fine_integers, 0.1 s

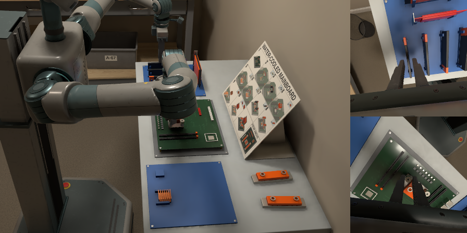R 456 -38 921, 0 0 -100, -62 79 0, 21. L 403 425 922, 0 0 -100, 10 -99 0, 23. Base. Camera 444 -1229 1863, 2 79 -61, 100 0 4
45584,-3763,92133,10250,-29684,-67,2082,40326,42487,92246,31367,1650,-47,2290,0,0,0

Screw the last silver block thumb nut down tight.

45649,-3767,92172,18576,-25288,-55,2082,40324,42495,92250,31372,1652,-44,2290,-1,4,-1
